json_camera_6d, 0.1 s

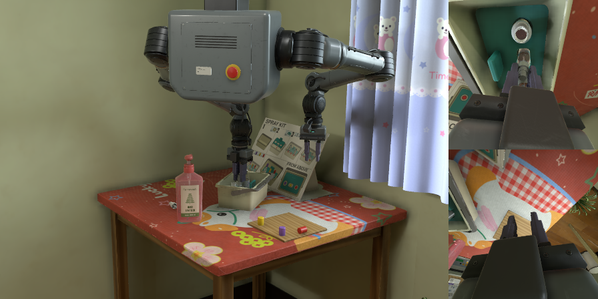R 335 31 2371, 0 97 24, 98 5 -21, 29. L 62 114 2503, 0 97 24, -81 -15 57, 21. Base. Camera 815, 0 -97 -24
{"right": {"position": [0.335, 0.031, 2.371], "rotation": [0.220, -0.239, 0.946, 0.976, 0.052, -0.213], "gripper": 0.029}, "left": {"position": [0.062, 0.114, 2.503], "rotation": [-0.585, 0.196, -0.787, -0.811, -0.145, 0.567], "gripper": 0.021}, "base": [0.000, 0.000, 0.000]}

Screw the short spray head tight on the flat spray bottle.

{"right": {"position": [0.336, 0.031, 2.371], "rotation": [0.220, -0.239, 0.946, 0.976, 0.052, -0.213], "gripper": 0.029}, "left": {"position": [0.061, 0.115, 2.503], "rotation": [-0.586, 0.195, -0.786, -0.810, -0.146, 0.568], "gripper": 0.000}, "base": [0.000, 0.000, 0.000]}
